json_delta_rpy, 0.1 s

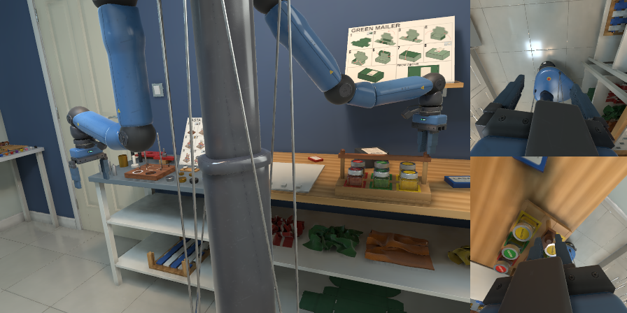R -47 -734 968, 0 0 -100, -100 0 0, 27. L 345 375 946, 0 0 -100, 52 -86 0, 94. Base. Camera -855 252 1284, 91 -32 -26, -34 -94 -7

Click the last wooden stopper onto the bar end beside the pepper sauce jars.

{"right": {"position": {"x": 0.2, "y": 0.1, "z": -3.9}}}
